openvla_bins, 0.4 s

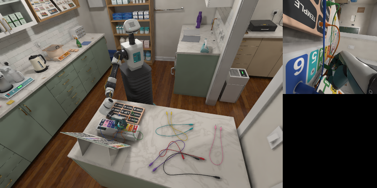R -150 290 1082, 25 94 -21, 97 -23 12, 0, tips 16 38 105, 19 53 107, 7 45 63, -10 42 56, -22 42 51. Base. Camera 1898, -9 -73 -68

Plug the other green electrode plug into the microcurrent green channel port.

130 130 128 128 128 128 0 128 128 128 128 128 128 128 128 128 128 128 128 128 128 128 128 128 128
